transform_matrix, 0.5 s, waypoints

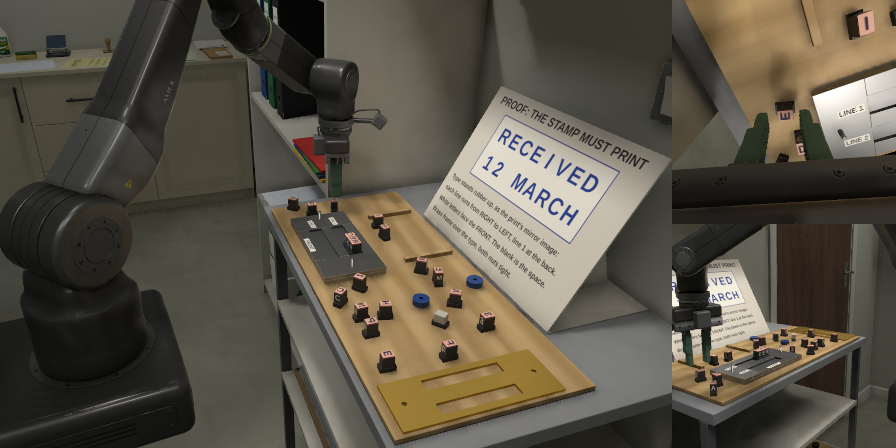R 561 286 63, 0 -1 -100, -36 -93 1, 30. Base. Camera 108 -727 554, 36 81 -46, 91 -41 0
matrix: 0.934 -0.357 -0.005 0.561 -0.357 -0.934 -0.006 0.286 -0.002 0.007 -1.000 0.063; gripper: 0.030
base: 0.000 0.000 0.000

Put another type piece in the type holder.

matrix: 0.937 -0.351 0.000 0.562 -0.351 -0.937 0.004 0.285 -0.002 -0.003 -1.000 0.034
